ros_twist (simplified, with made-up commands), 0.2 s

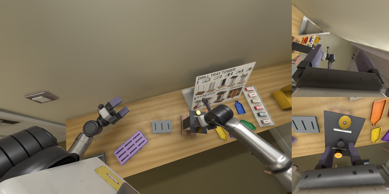R 483 -166 215, 0 0 -100, 74 -67 0, 46. L 293 235 317, 96 -26 4, 3 27 96, 94. Base. Camera 208 33 867, 32 22 -92, 56 -83 0

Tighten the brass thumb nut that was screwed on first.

right_twist: {linear: {x: 0.029, y: 0.018, z: 0.001}, angular: {x: 0.00, y: 0.00, z: 1.48}}
right_gripper: {position: 0.046}
left_twist: {linear: {x: 0.000, y: 0.000, z: 0.000}, angular: {x: 0.00, y: 0.00, z: 0.00}}
left_gripper: {position: 0.094}
cmd_vel: {linear: {x: 0.000, y: 0.000}, angular: {z: 0.00}}
